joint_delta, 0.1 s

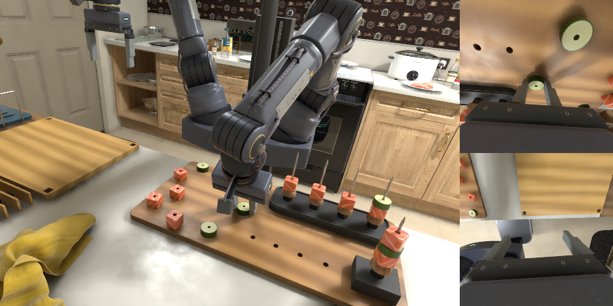R joints -18 -7 -23 103 -23 83 -2, 331 -339 261, 0 0 -100, 0 -100 0, 110. L joints -12 56 -5 73 -12 79 15, 486 120 31, -41 2 -91, -6 -100 0, 33. Torso joints 521. Base. Camera 976 228 421, -85 -26 -46, -34 94 9

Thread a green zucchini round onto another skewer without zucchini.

L500501500499500501500497
